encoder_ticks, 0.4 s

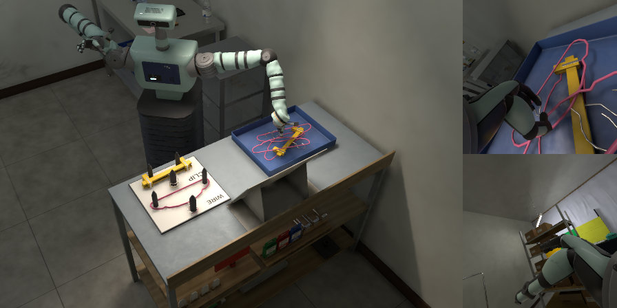R joints 25 133 24 140 -164 66 -23, 407 -178 1411, 80 60 -6, 54 -67 51, 81, tips 13 -10 103, 18 89 104, 3 90 105. L joints 83 112 -126 93 -101 87 -27, 176 636 869, 9 11 -99, 98 18 11, 8, tips 14 -25 91, 15 -54 92, 5 -37 62. Torso joints 251. Base. Camera 1881 590 2349, -71 -9 -69, -14 99 2
2334,3563,2322,3643,183,2799,1784,81,13,-10,103,18,89,104,3,90,105,2997,3324,609,3101,904,3042,1739,8,14,-25,91,15,-54,92,5,-37,62,251,0,0,2048

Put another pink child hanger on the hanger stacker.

2334,3563,2322,3643,183,2800,1784,81,13,-10,103,18,89,104,3,90,105,2965,3286,587,3077,966,2963,1753,8,14,-25,91,14,-54,92,5,-37,62,251,0,0,2048
